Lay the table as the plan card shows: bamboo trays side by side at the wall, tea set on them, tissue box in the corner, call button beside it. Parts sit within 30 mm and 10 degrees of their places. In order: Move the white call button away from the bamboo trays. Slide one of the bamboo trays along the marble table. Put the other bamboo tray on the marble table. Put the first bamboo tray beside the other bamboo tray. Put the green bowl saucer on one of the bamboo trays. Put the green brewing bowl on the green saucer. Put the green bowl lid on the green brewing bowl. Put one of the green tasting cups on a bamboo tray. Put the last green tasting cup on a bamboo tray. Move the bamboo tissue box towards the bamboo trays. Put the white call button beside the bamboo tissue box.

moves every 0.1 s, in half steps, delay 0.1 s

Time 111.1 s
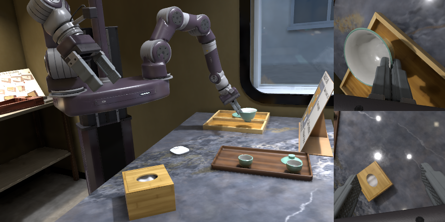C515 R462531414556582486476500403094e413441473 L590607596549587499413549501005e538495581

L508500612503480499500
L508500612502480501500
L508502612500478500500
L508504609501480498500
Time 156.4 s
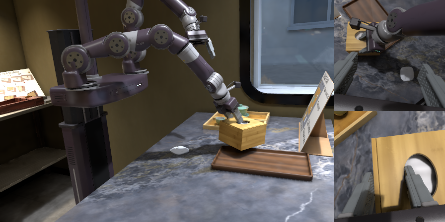C515 R570600536546583531555500417047e494504515 L539530550521582447407500463094e472440590

hold
B498501501
B491504505
R497494498 B480509511
B469514516
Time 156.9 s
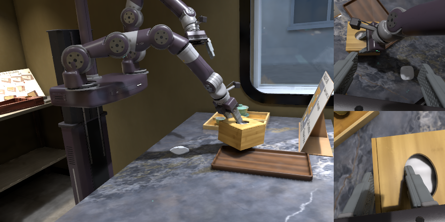C515 R568601543545583533557501418047e492504519 L536530556522582448408500461094e468440594

B460519521
B452522525
B445524529
B441526531
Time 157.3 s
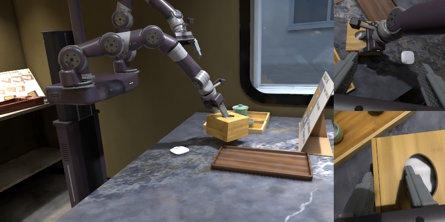C515 R555600569543583535563500422047e480503541 L522530579526582449411500455094e452440614

B439527532
R497496498 B439527532
B440526532
B443525530
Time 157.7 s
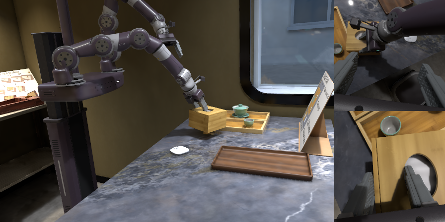C515 R532600606540583539570500429047e463504567 L498530614531582452416500446094e428440637

B449523526
B457520523
B466516519
B476511513
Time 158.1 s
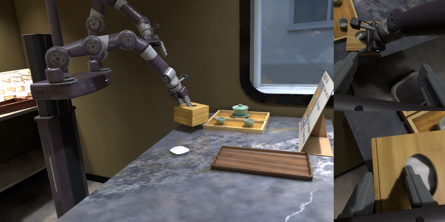C515 R517600628537583542575500434047e449504586 L482530633534582454419500441094e410440653

B486506507
B498503506
B513505515
B528511530
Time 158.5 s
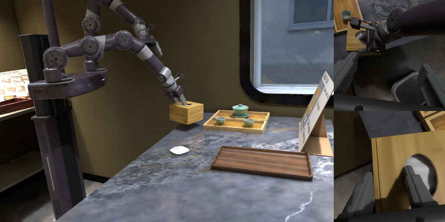C515 R516600632536583543576500435047e449504591 L481529636535582455421501439094e407440657

B541517545
B549521555
B552523559
B549522556
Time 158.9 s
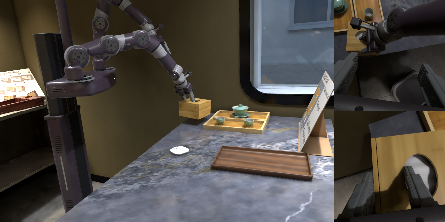C515 R533601660529583548585500448047e472504608 L498530659541582461431500428094e421440668

B540518546
B527512532
B512505515
hold
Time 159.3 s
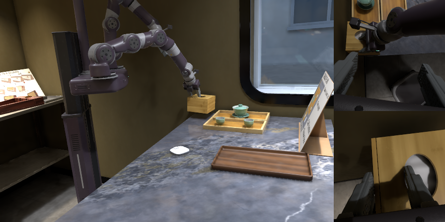C515 R541601680524583550590500456047e484503622 L506530676545582465438500421094e427440675

hold
hold
hold
hold
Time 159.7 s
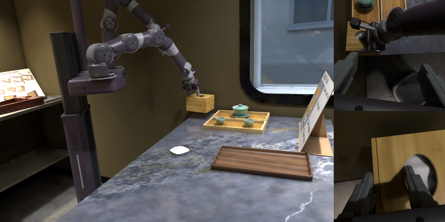C515 R539600678524583550590500456047e484504621 L505530674545582465438500421094e428440675

hold
hold
hold
hold
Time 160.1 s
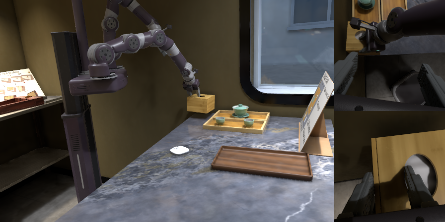C515 R540600679524583550590500456047e484504621 L505530674545582465438500421094e427440675

hold
R505510491
R509524484
R507534483
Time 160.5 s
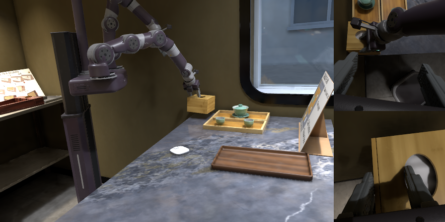C515 R541603677524583550590500456047e485506621 L505530674545582465438500421094e428440675

R504534489
R501526494
R499518497
R498514499
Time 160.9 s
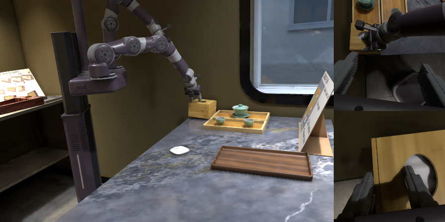C515 R542609676525583550590499456047e486512620 L505530674545582465438500421094e428440675

R495514497
R496508495
R498506496501500503515
R497504498
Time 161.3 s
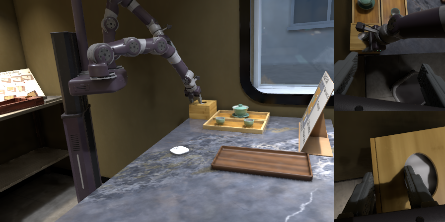C515 R542611676525583550590499456047e486514621 L505530674545582465438500421094e428440675

hold
hold
hold
hold
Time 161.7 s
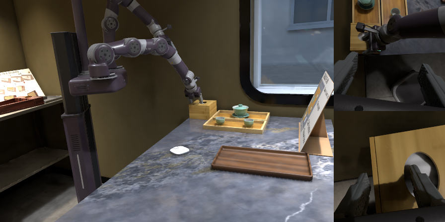C515 R542612676525583550590500456062e486515621 L505530674545582465438500421094e428440675

hold
R496478491
R492460482
R488458470500502500500
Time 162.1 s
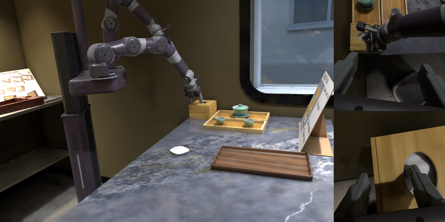C515 R541608675525583550590500456062e486510620 L505530674545582465438500421094e428440675

R483468453500504500503
R479482430500506500500
R476496407500508500506
R474504394500510500500
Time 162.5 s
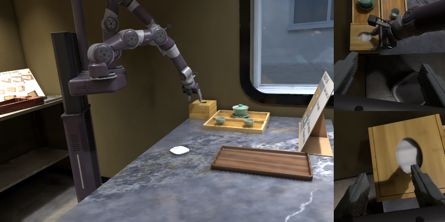C515 R537604662527583549588500452068e486500613 L505530674545582465438500421094e428440675

R473506389500512500500
R470506385499512502500
R470506385497512501505
R469506387498512499500
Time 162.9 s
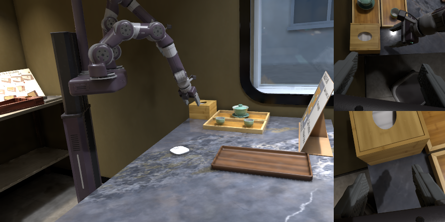C515 R530605636531583546583500444073e484495601 L505530674545582465438500421094e428440675

R471506388500512500500
R471506388499512502500
R471506388499512502505
R472506386498514499500e498492429
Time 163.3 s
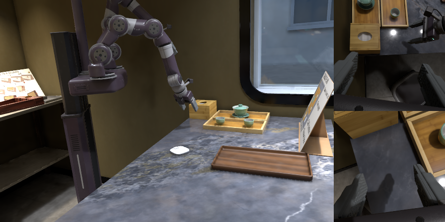C515 R525606616535583544579500438078e483493587 L505530674545582465438500421094e428440675

R471506388498514499500e497494426
R471506388499512502500e495496423
R469506387499512502505e495500418 Le500502500
R472504386498512499500
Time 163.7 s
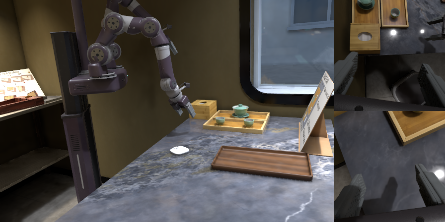C515 R518608592538583541573500431083e482492570 L505530674545582465438500421094e428440676

R471506388498512499503
R471506388499512502500
R471506388499512502500
R471504388500514500500
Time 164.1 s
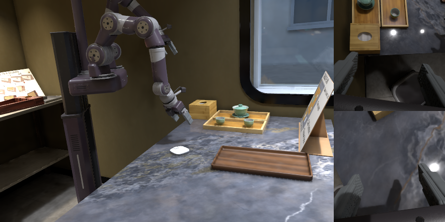C515 R511609566542583537566500425086e478493552 L505530674545582465438500421094e428440676

R471504388500514500505
R471506388497512501500
R472506390497512501500
R473504400499510502500
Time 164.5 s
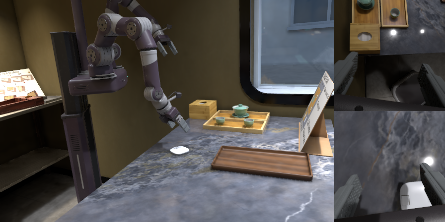C515 R506610546545583533560500420091e470494535 L505530674545582465438500421094e428440676

R476502414499510502503
R482502436
R488502458498506499500
R494500478
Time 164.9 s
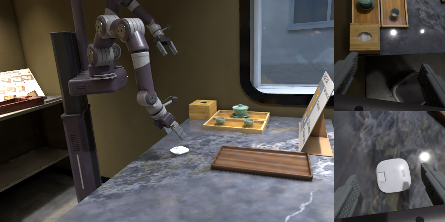C515 R502611531547583531555500416094e465495526 L505530674545582465438500421094e428440676

hold
hold
hold
hold
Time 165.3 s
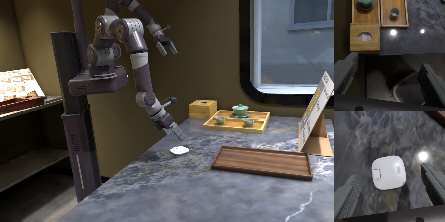C515 R502611531547583530555500416094e464496525 L505530674545582465438500421094e428440676

hold
R498498503
hold
R498498503
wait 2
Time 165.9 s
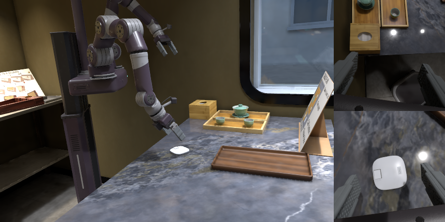C515 R502611532547583530555500416094e464496526 L505530674545582465438500421094e428440676

R501514505
R506532510
R508546514
R509548512
R506544513
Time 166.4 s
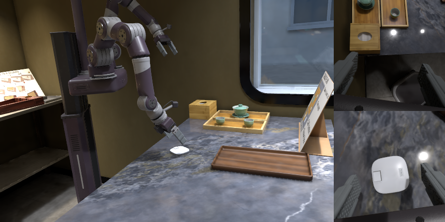C515 R503618534547583531555500416094e467504526 L505530674545582465438500421094e428440676

R506534510
R505526508
R503524506
R504524505
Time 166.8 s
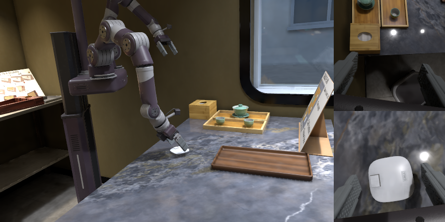C515 R505626535547583531555500416094e469511527 L505530674545582465438500421094e428440676

R504520505
hold
R499500502
hold
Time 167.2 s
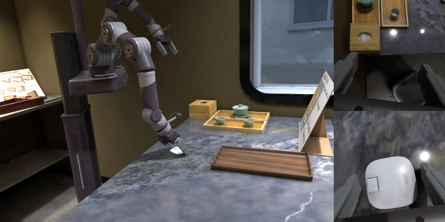C515 R506630536547583530555500416094e470514527 L505530674545582465438500421094e428440676

R497498501500500500475
hold
hold
hold
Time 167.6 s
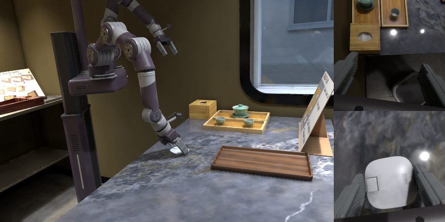C515 R506630536547583531555500416076e470514527 L505530674545582465438500421094e428440676

hold
hold
R500482500500500500490
R500464504
R505454524500496500500
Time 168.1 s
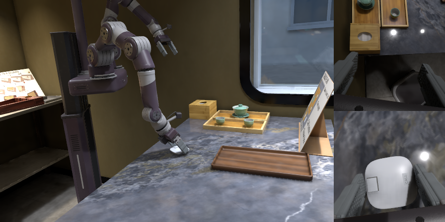C515 R506625536547583530555500416076e470510528 L505530674545582465438500421094e428440676

R508456549500492500500
R519470578500488500500
R524486600500486500500
R526496613501484498500
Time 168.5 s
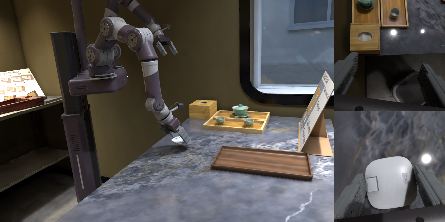C515 R511620553543584534562500422076e475504538 L505530674545582465438500421094e428440676

R525496615501482498500
R525496615503482499500
R525494612503484499500
R525496612501484498500e530500583
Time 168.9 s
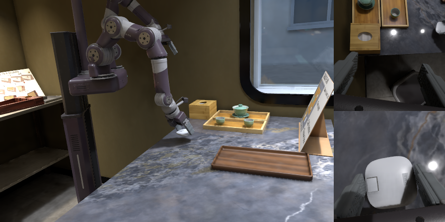C515 R516620574540583539570500429076e482504556 L505530674545582465438500421094e428440675

R526496613500482500500e526500585
R526496613500482500500e520502584
R526494613503482499500e516504584
R525494615503482499500e516506579
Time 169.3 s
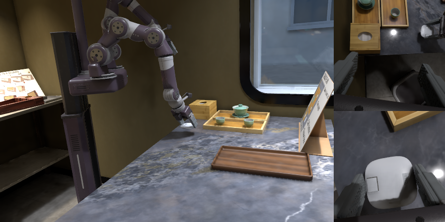C515 R523620600533583544580500439076e487504573 L505530674545582465438500421094e428440675

R525496612503484499500e514508578
R526494613501484498500
R527494609501484498500
R523494599501484498500
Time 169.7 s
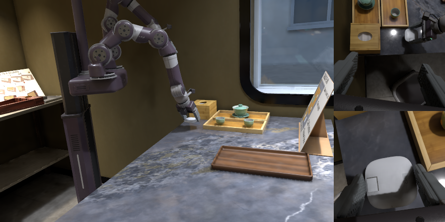C515 R529619624528583547586500449076e489506590 L505530674545582465438500421094e428440675

R519496586500486500500
R515496565502490501500
R509498540503494499500
R505496519501496498500
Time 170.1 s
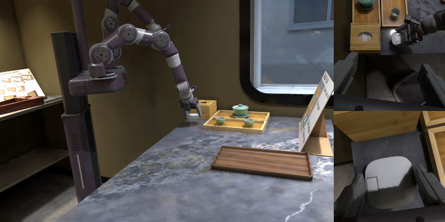C515 R532619636525583550589500455076e490508598 L505530674545582465438500421094e428440675

hold
hold
hold
hold
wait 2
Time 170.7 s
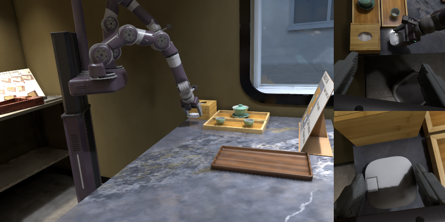C515 R533619636525583549589500455076e490508599 L505530674545582465438500421094e428440675

R498500496
hold
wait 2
R498512499
R498528499
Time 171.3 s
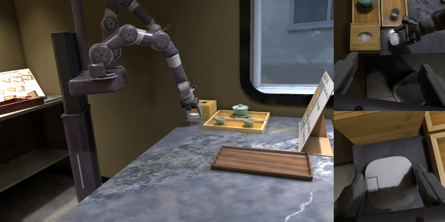C515 R533619636525583549589500455076e490509598 L505530674545582465438500421094e428440675

R499534497
R499530497
R499524497
R498520499
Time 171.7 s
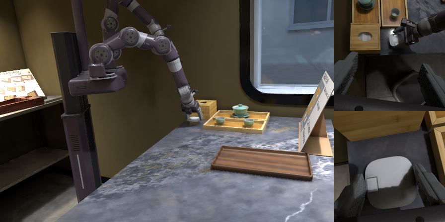C515 R533627635525583550590500455076e491516598 L505530674545582465438500421094e428440675

R498516499500502500500
R498512499
R498508499
R498502499500500500511
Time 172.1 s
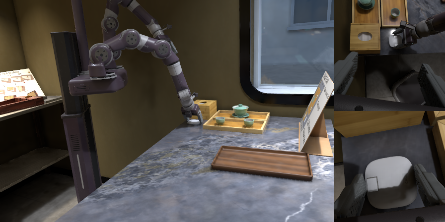C515 R533630635525583549589500455076e491519599 L505530674545582465438500421094e428440675

hold
hold
hold
hold
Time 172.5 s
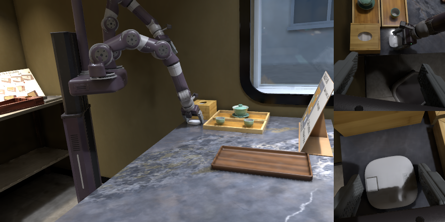C515 R533630635525583549589500455087e491519599 L505530674545582465438500421094e428440675

hold
R494478494
R493458489
R491446483
R488442477500500500503
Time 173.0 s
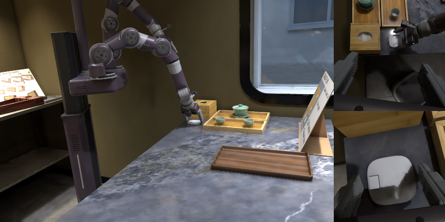C515 R532625634525583549589500455087e490512597 L505530674545582465438500421094e428440675

R485430466
R480416456
R476408451
R475404448500498500503
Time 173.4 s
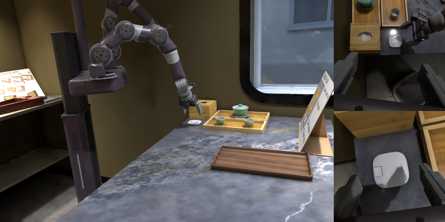C515 R528607625526583549589499454090e487495591 L505530674545582465438500421094e428440675

R476402446
R477404449
R478414455
R481424461
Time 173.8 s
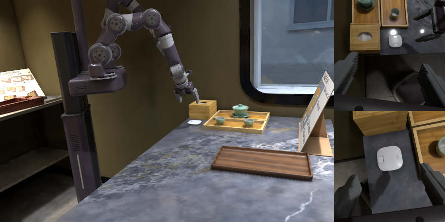C515 R523587615526583549589499455093e480476583 L505530674545582465438500421094e428440675

R485444470
R490462478
R494480490
hold
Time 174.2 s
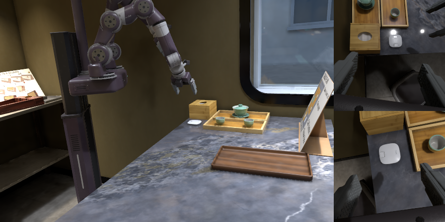C515 R521579610526583550589499455093e475469580 L505530674545582465438500421094e428440676

R498498499
hold
hold
hold
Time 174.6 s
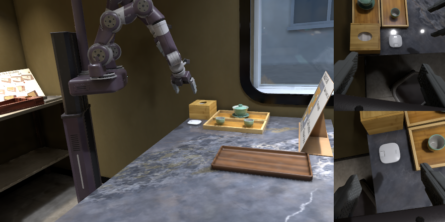C515 R521578610525583549589500455093e475469580 L505530674545582465438500421094e428440675

hold
hold
hold
hold
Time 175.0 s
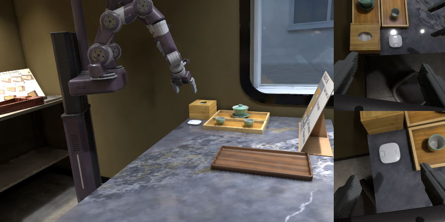C515 R521578610525583549589500455093e475469580 L505530674545582465438500421094e428440675

hold
hold
hold
hold
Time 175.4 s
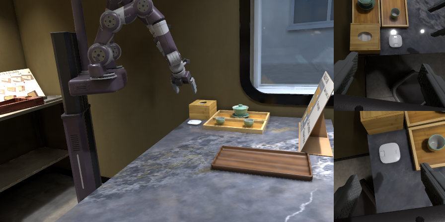C515 R521578610525583549589500455093e475469580 L505530674545582465438500421094e428440675

done
